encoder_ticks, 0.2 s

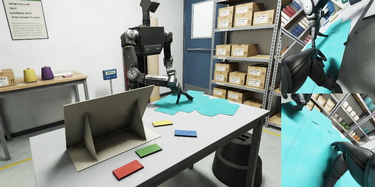R joints 20 14 -40 77 52 -58 -52, 451 -12 802, 3 2 -100, 24 97 3, 81, tips -3 -25 93, 21 109 93, -1 114 98, -13 110 92, -33 105 70. L joints -27 28 -34 122 -8 -44 21, 271 86 820, 8 -5 -100, -88 47 -10, 27, tips 13 -12 91, 13 -67 91, 5 -36 62, -8 -34 56, -18 -33 50. Torso joints 842. Base. Camera 1294 -1045 1281, -76 58 -29, 61 79 -5
2275,2206,1591,2928,2642,1393,1453,81,-3,-25,93,21,109,93,-1,114,98,-13,110,92,-33,105,70,1740,2368,1663,3438,1957,1553,2282,27,13,-12,91,13,-67,91,5,-36,62,-8,-34,56,-18,-33,50,842,0,0,2048

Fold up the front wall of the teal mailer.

2291,2198,1588,2883,2666,1392,1418,81,-11,-21,93,21,108,94,-5,105,103,-13,110,92,-33,105,70,1748,2369,1662,3438,1966,1543,2280,27,13,-12,91,13,-67,91,5,-36,62,-8,-34,56,-18,-33,51,841,0,0,2048
